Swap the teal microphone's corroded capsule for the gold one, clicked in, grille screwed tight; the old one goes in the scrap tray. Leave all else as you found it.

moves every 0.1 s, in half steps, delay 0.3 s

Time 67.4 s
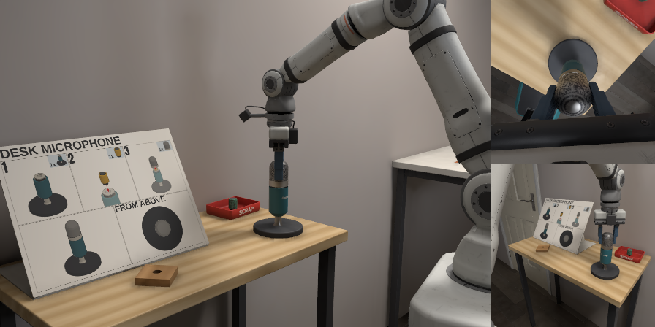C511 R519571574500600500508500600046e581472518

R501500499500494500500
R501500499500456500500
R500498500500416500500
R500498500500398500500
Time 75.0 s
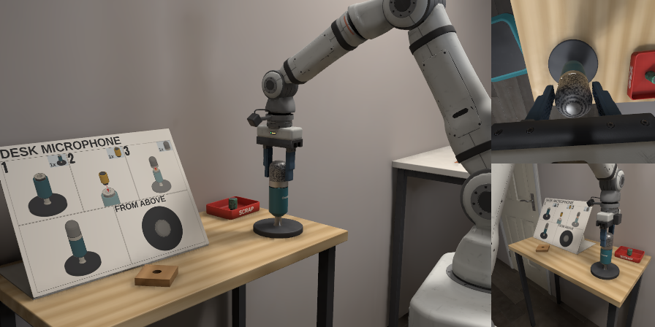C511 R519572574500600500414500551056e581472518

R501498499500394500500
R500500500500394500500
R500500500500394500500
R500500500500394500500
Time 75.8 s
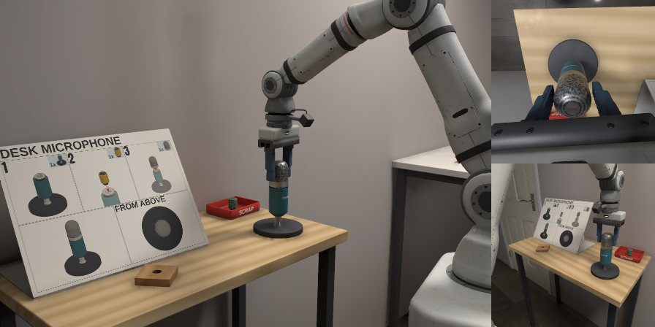C511 R519572574500600500452500412056e581472518

R500500500500394500500
R500498500501394501500
R500498500500394500500
R501500499500394500500
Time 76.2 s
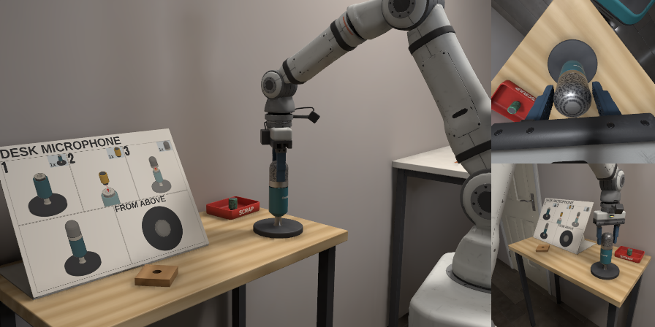C511 R519572574500600500530500405056e581472518

R500500500500398500500
R501498501500416500500
R501500501500440500500
R500500500500468500500
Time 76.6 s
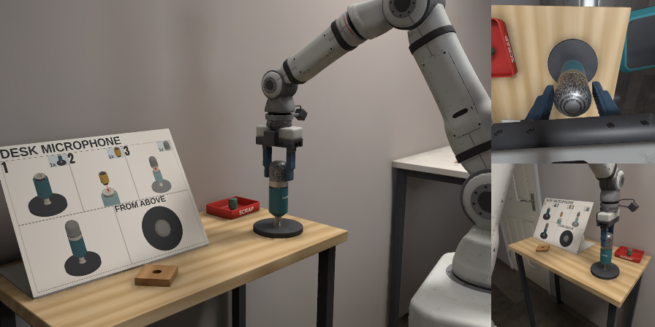C511 R519572574500600500584500446056e581472518

hold
hold
R500500500500500500460
R501500499500500500460
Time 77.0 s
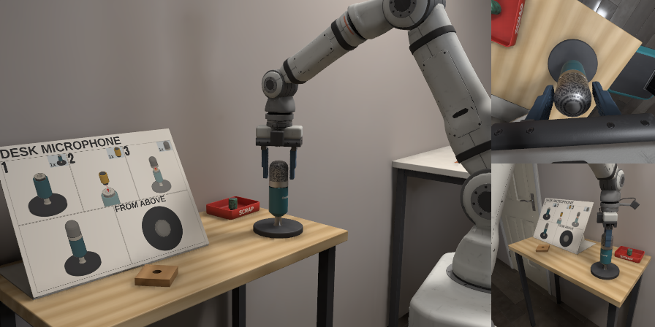C511 R519571574500600500598500481056e581472518

R501500499500500500460
R500500500500500500460
R501500501500508500490
R501500501500546500490
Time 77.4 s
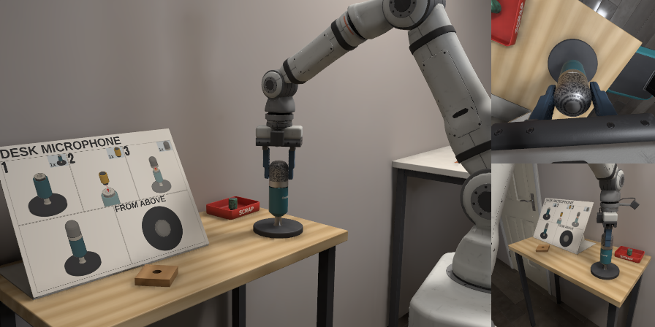C511 R519571574500600500598500481048e581472518

R501500501500584500490
R501500501500602500500
R503500500500606500500
R503500500500608500500
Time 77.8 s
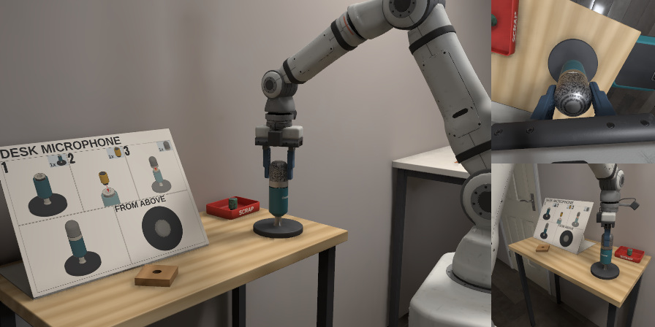C511 R519571574500600500591500459047e581472518

R503500500500608500500
R503500500500608500500
R503500500500606500500
R503500500500606500500
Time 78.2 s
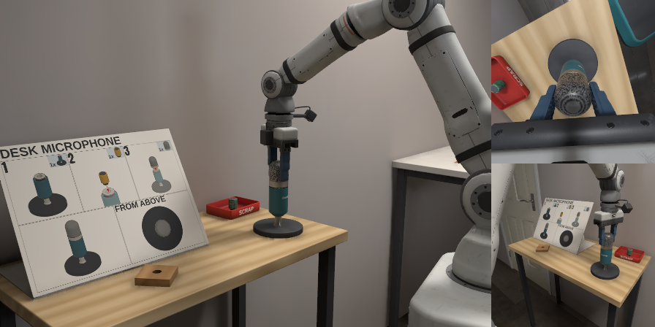C511 R519571574500600500526500403047e581472518

R503500497500608500500
R503500497500608500500
R503500497500606500500
R503500497500606500500
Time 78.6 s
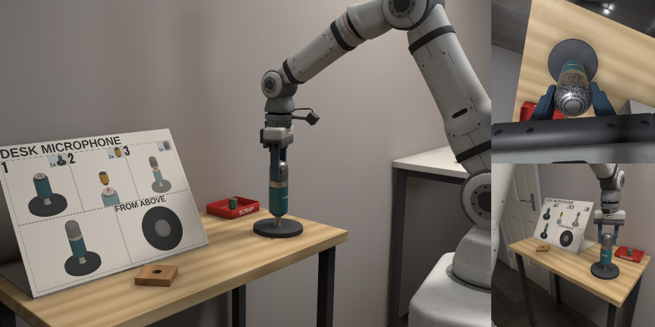C511 R519572575500600500448500414047e581472518

R503502497500608500500
R503502497501608499500
R501502496501608499500
R501502496500606500500
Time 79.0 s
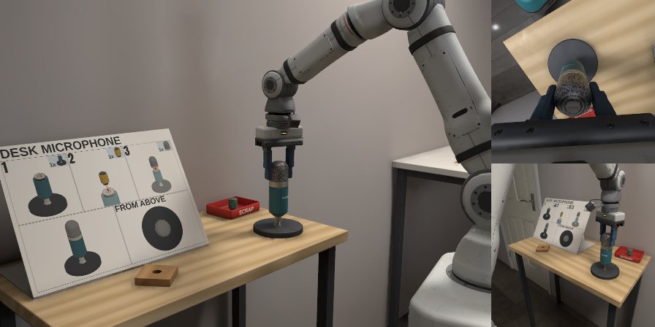C511 R519572575500600500403500478047e581472518

R501502496500606500500
R500502497499608499500
R500502497500608500500
R500502497500606500500
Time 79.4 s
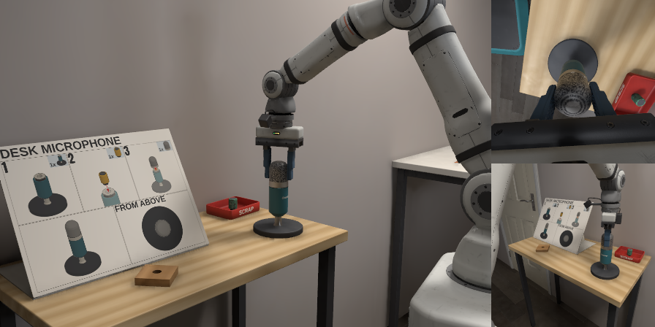C511 R519572575500600500416500554047e581472518

R500502497499602499500
R500502497500584500500
R500502497500562500500
R499502499499534499500
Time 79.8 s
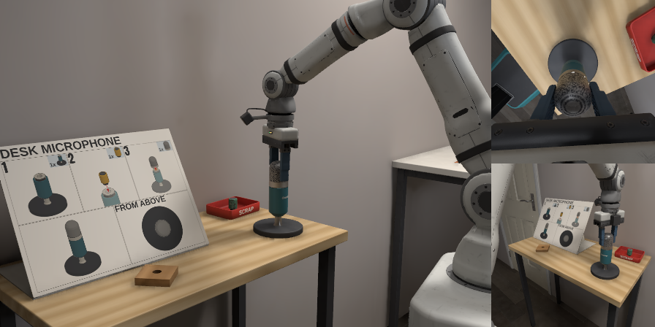C511 R519572575500600500480500598047e581472518

hold
hold
R499502499500500500510
R499502499500500500509
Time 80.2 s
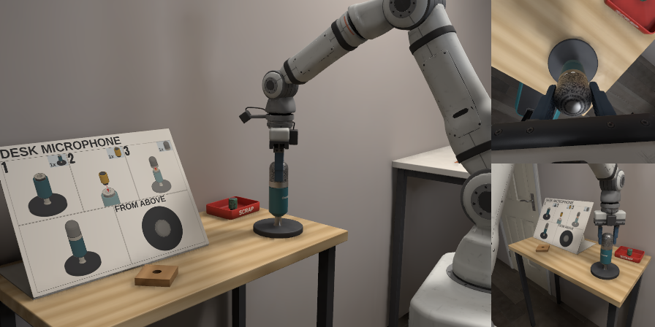C511 R519572574500600500509500600047e581472518

hold
hold
R500498500500492500500
R500498500500456500500
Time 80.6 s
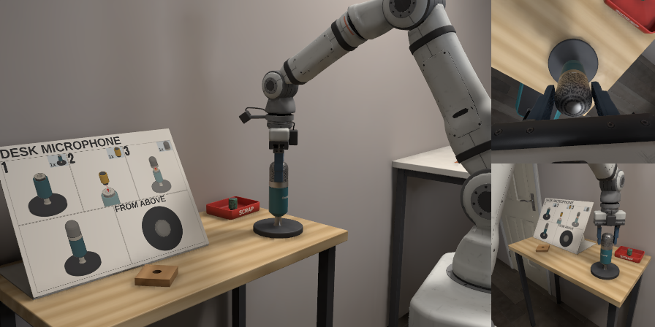C511 R519572574500600500509500600056e581472518

R500500500500416500500
R501500499500398500500
R501500499500396500500
R500498500500396500500
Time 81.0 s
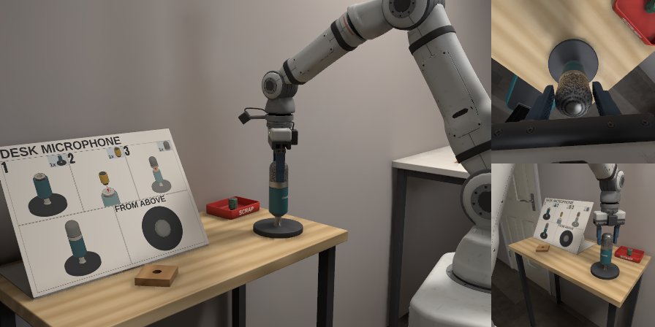C511 R519572574500600500477500597056e581472518

R500498500499396499500
R500500500499396499500
R500500500500396500500
R501500501500398500500
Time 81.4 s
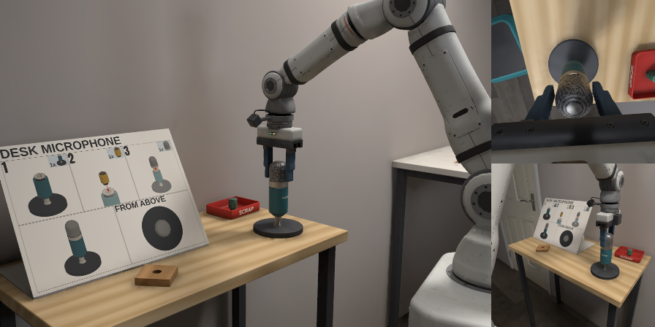C511 R519572574500600500415500552056e581472518

R501498501500398500500
R500500500499396501500
R500500500500396500500
R500500500500396500500
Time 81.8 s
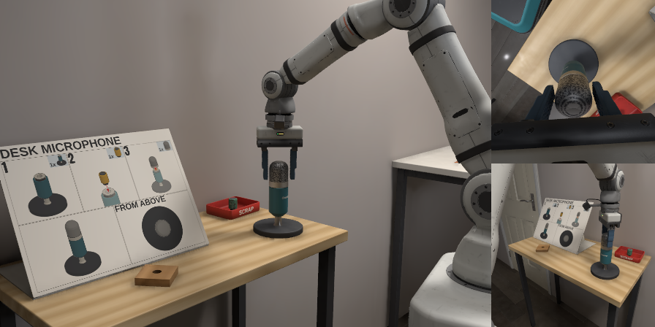C511 R519572574500600500403500477056e581472518

R499498499500396500500
R500498500500396500500
R501500499500396500500
R500500500500396500500
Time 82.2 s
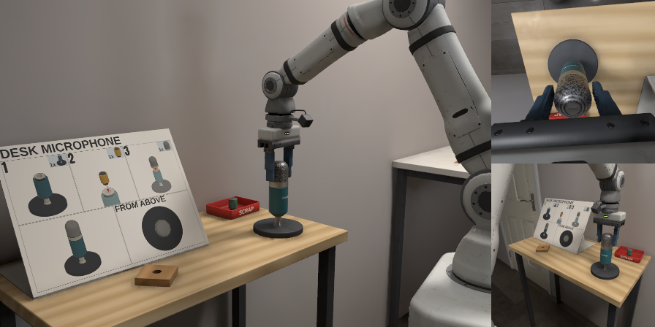C511 R519572574500600500439500420056e581472518

R500500500500396500500
R500500500500396500500
R500500500500396500500
R500498500500396500500
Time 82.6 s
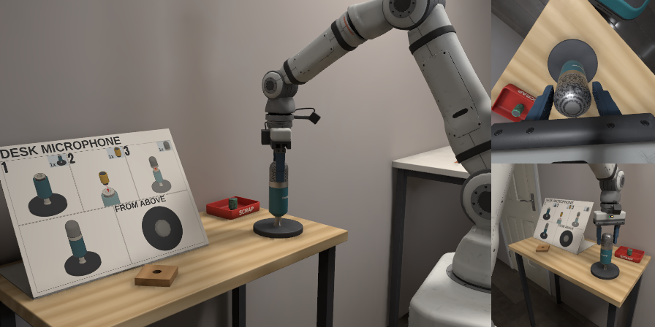C511 R519572574500600500523500403056e581472518

R500498500500396500500
R500500500500396500500
R500500500500400500500
R500500500500418500500
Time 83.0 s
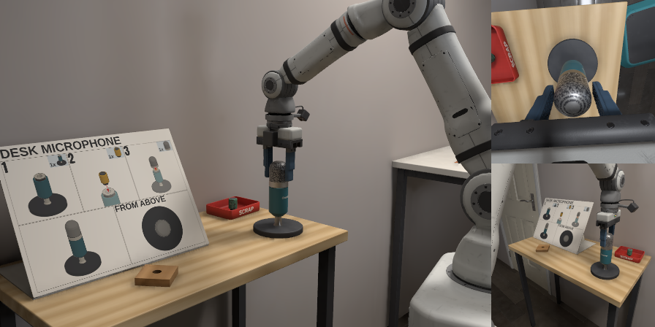C511 R519572574500600500580500440056e581472518

R501498499500442500500
R500500500500470500500
R501500501500490500500
hold
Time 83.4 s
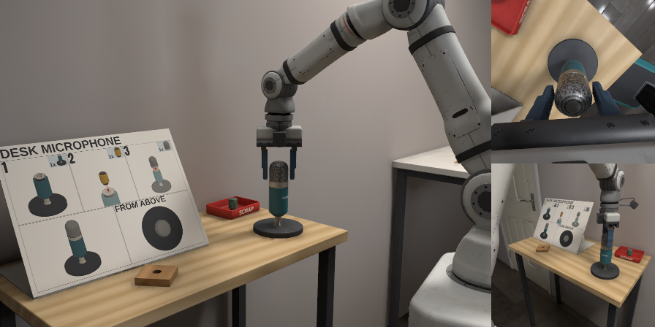C511 R519572574500600500600500502056e581472518

R500498500500500500460
R500498500500500500460
R500500500500500500460
R500500500500500500460
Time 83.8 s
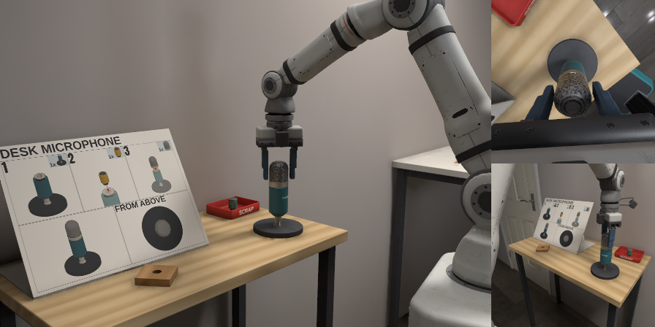C511 R519572574500600500599500511056e581472518

R501500499500500500460
R501500499500500500490
R501500499500508500490
R501500499500546500490
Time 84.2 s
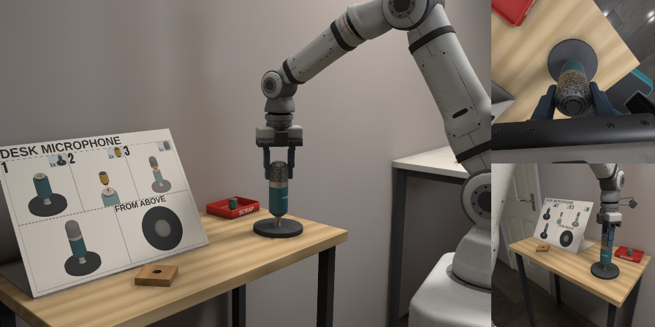C511 R519572574501600500599500511047e581472518

R501500499500584500500
R501500499501602501500
R501502499500606500500
R501502499500608500500
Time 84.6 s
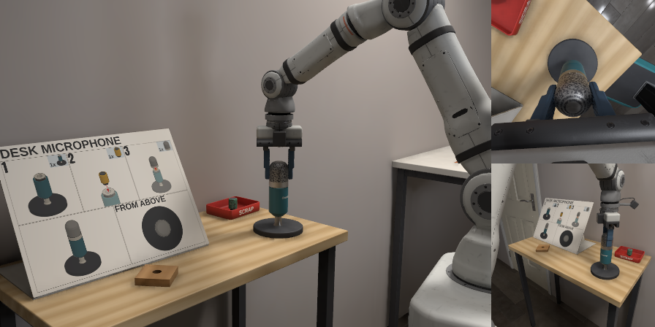C511 R519572574500600500598500479046e581472518

R501502499500608500500
R501502499500606500500
R501502499501606499500
R501502499501606499500
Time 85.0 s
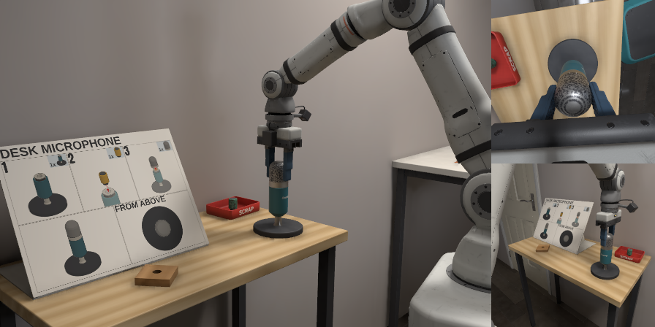C511 R519572574500600500561500421046e581472518

R501502499500608500500
R501502499500608500500
R501502499500606500500
R501502499500606500500
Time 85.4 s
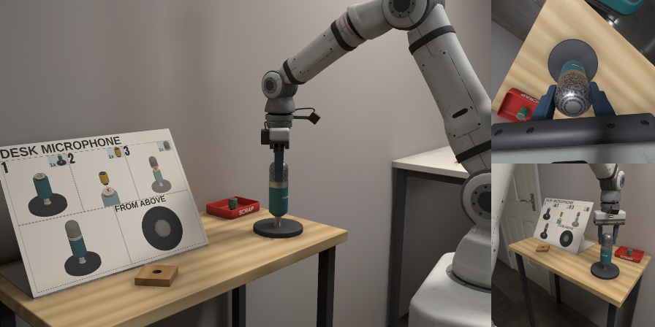C511 R519572574500600500476500403046e581472518

R501502499501606499500
R501502499500608500500
R501502499500608500500
R501502499499606499500
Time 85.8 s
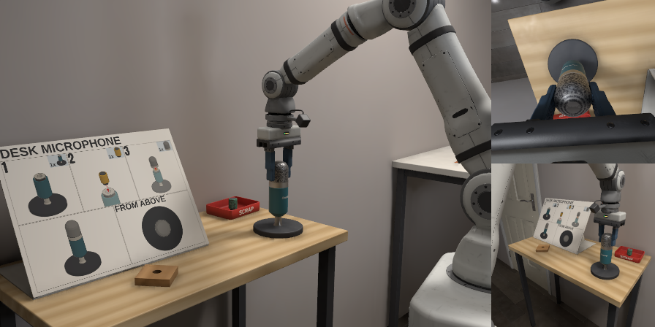C511 R519572575500600500414500450046e581472518

R501504499499606499500
R501504499500606500500
R501504499500606500500
R501504499499606499500
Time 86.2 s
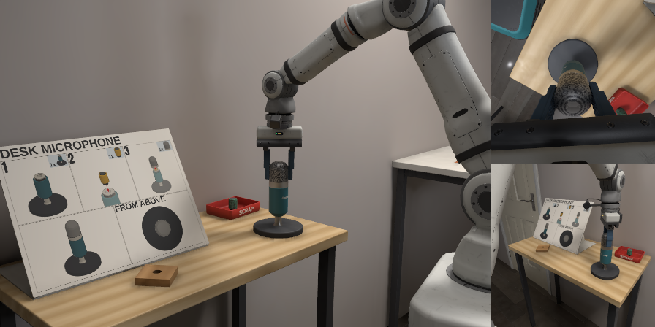C511 R519572575499600500402499517046e581472518

R501504499499604499500
R501504499500584500500
R501504499499560499500
R501504499499534499500
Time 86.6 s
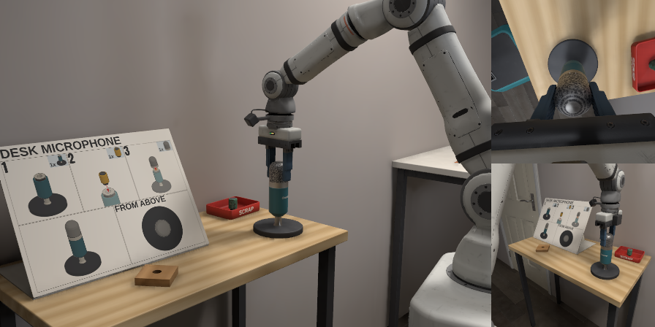C511 R519572575499600500444500583046e581472518

hold
hold
R499504499500506500516
hold
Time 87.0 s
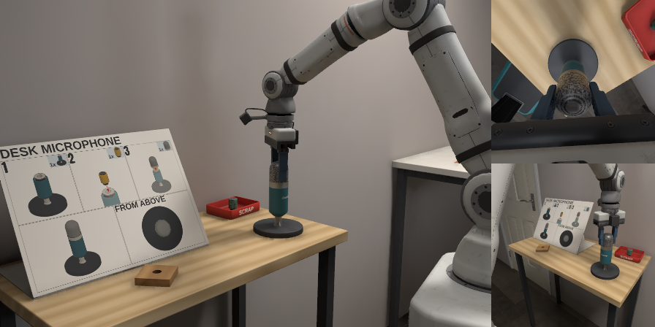C511 R519572574500600500476500597047e581472518

hold
hold
hold
hold
R500496500
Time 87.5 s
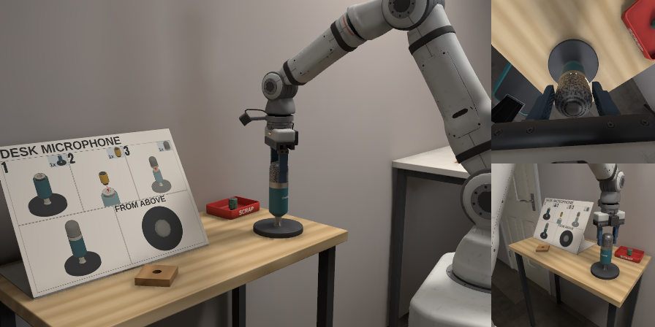C511 R519573574500600500478500598060e581472519

R501476499
R501454499
R500438500
R503432500500500500512
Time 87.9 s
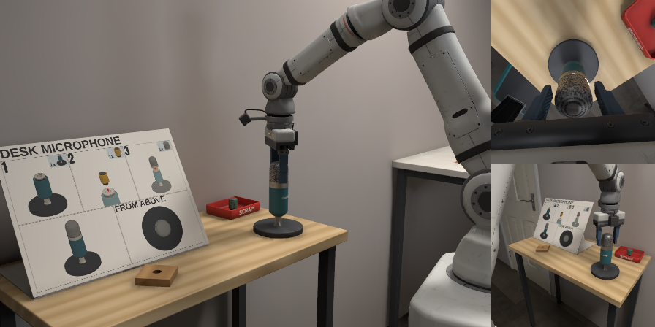C511 R519572574500600500479500598063e582471518

R517434485
R533438468
R544438456
R548436455
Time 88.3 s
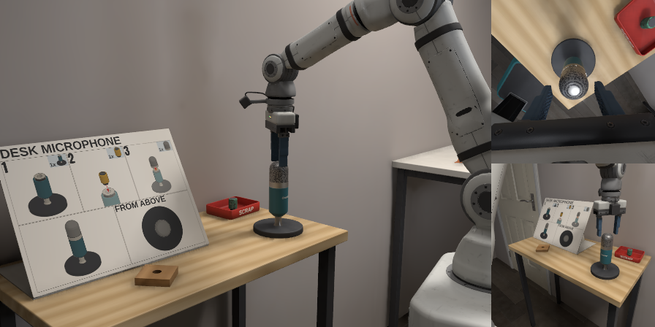C511 R520558574500600500479500598066e586468514

R540448461
R529464472
R512484487
hold
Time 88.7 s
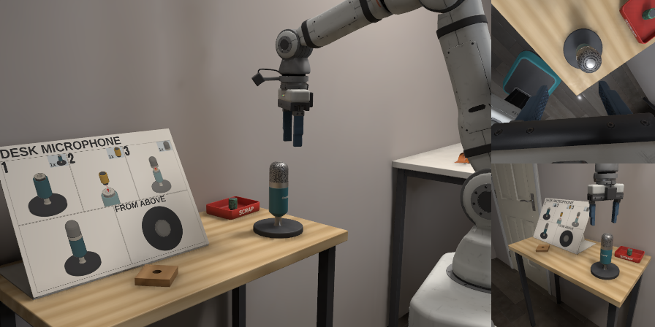C511 R528546566499600500479499598075e595464505

R500500500
hold
hold
hold
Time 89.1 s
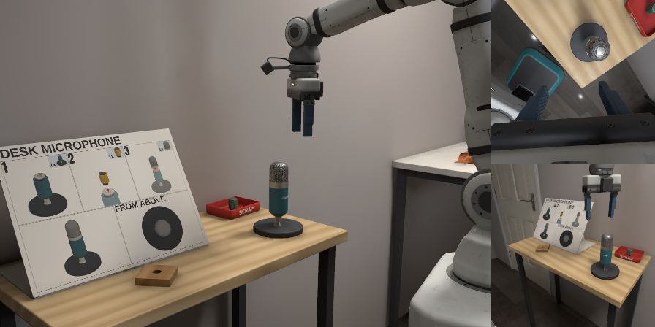C511 R532542562500600500479500598075e600462501

hold
hold
hold
hold
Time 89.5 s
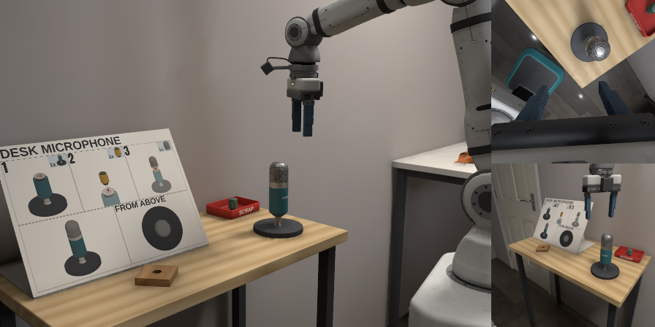C511 R532541562500600500479500598075e600462501

hold
hold
hold
hold
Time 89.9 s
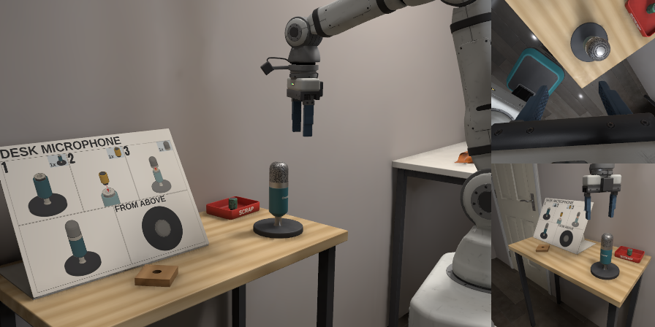C511 R532541562500600500479500598075e600462501

done
